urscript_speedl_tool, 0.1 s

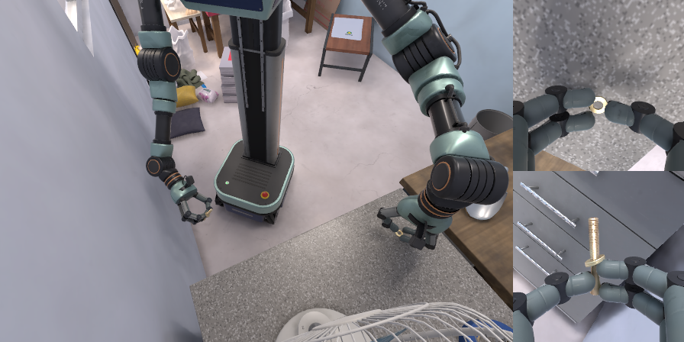R -195 722 295, 66 32 -68, -50 -49 -71, 2, tips 0 -12 129, 12 7 130, -12 8 130. L 312 564 186, 1 100 -2, -82 2 58, 7, tips 0 14 129, 12 -11 131, -12 -10 131. Camera 1455, -4 84 55, 100 4 0

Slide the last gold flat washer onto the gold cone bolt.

speedl(in_tool([0.000, 0.000, 0.000, 0.00, 0.00, 0.00]), a=5) # right
rq_move(255) # right
set_thumb([0.000, 0.000, 0.000]) # right
set_index([0.000, 0.000, 0.000]) # right
set_middle([0.000, 0.000, 0.000]) # right
speedl(in_tool([0.041, 0.121, -0.097, 0.50, 0.50, -0.06]), a=5) # left
rq_move(255) # left
set_thumb([0.000, 0.000, 0.000]) # left
set_index([0.000, 0.000, 0.000]) # left
set_middle([0.000, 0.000, 0.000]) # left
